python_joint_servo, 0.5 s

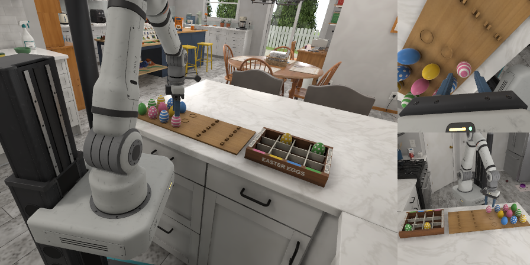R joints -83 16 118 0 47 61, 110 436 82, 0 0 -100, 38 -92 0, 50. Torso joints 508. Base. Camera 322 -434 475, -11 87 -48, 99 15 6
arm.servo_j([-1.456, 0.276, 2.054, 0.002, 0.816, 1.063])
arm.gripper.move(0.050)
torso.move(0.508)
base.move(0.000, 0.000, 0.000)

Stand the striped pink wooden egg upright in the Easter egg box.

arm.servo_j([-1.457, 0.314, 2.082, -0.003, 0.742, 1.076])
